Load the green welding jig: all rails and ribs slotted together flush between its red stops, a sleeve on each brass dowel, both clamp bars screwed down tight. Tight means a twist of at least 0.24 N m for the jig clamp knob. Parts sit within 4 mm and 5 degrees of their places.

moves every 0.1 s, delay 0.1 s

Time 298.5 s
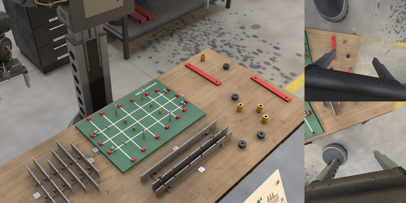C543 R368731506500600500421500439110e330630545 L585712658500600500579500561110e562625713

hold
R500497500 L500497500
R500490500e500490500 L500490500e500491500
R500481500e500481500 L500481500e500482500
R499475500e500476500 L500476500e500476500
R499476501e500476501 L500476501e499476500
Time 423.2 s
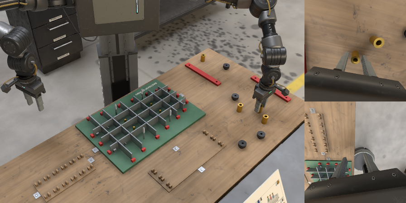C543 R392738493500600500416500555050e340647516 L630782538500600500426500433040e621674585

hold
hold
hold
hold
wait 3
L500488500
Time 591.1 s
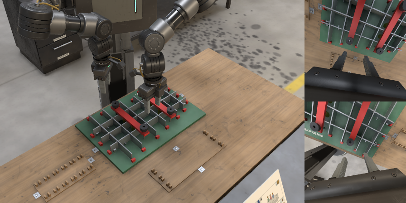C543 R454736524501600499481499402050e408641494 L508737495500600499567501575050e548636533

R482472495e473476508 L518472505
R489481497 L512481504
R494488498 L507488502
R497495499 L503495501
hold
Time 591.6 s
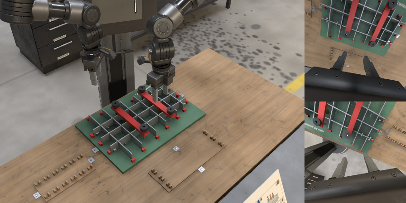C543 R448727522500600500481500402050e399633497 L514727497500600500567500575050e553630538

hold
hold
hold
hold
hold
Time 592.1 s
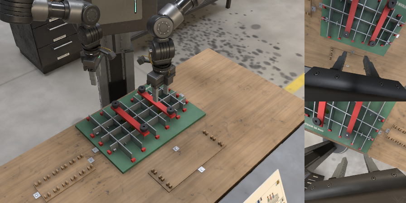C543 R448727522500600500481500402050e399633497 L514728497500600500567500575050e552629538

hold
hold
hold
hold
hold
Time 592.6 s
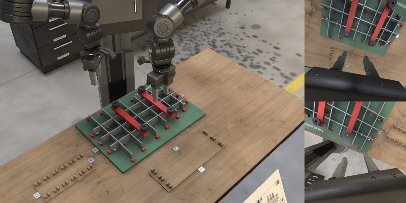C543 R448728522500600500481500402050e399633497 L514728497500600500567500575050e552630538

done
